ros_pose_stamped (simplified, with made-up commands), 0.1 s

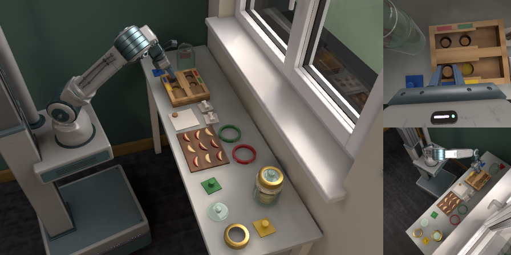R 567 134 64, 43 -7 -90, -15 -99 1, 26. Base. Camera 26 -1118 1079, 32 63 -71, 89 -46 -1
pose: {position: {x: 0.5667, y: 0.1338, z: 0.0643}, orientation: {x: 0.972, y: -0.073, z: 0.224, w: 0.022}}
gripper: {position: 0.0260}
base: {forward: 0.0000, left: 0.0000, turn_left: 0.000}

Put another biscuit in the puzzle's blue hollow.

pose: {position: {x: 0.5661, y: 0.1327, z: 0.0530}, orientation: {x: 0.972, y: -0.073, z: 0.224, w: 0.021}}
gripper: {position: 0.0230}
